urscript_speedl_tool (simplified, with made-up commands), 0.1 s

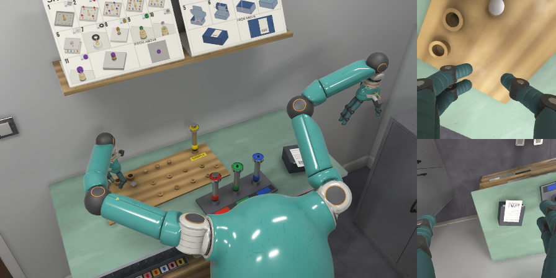R 568 970 1204, 0 100 0, -97 0 -26, 126, tips 0 -75 146, 12 74 147, -12 74 147. L -400 1270 1140, 0 100 -1, 86 -1 -51, 35, tips 0 27 145, 12 -25 146, -12 -26 147. Base. Camera 1376, -1 67 74, 100 1 0

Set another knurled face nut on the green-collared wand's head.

right: speedl(in_tool([0.000, 0.000, 0.000, 0.00, 0.00, 0.00]), a=5)
right: rq_move(0)
right: set_thumb([0.000, 0.000, 0.000])
right: set_index([0.000, 0.000, 0.000])
right: set_middle([0.000, 0.000, 0.000])
left: speedl(in_tool([-0.069, -0.193, 0.100, -0.02, -0.02, -0.70]), a=5)
left: rq_move(184)
left: set_thumb([0.000, 0.000, 0.000])
left: set_index([0.000, 0.000, 0.000])
left: set_middle([0.000, 0.000, 0.000])
set_base([0.000, 0.000, 0.00])
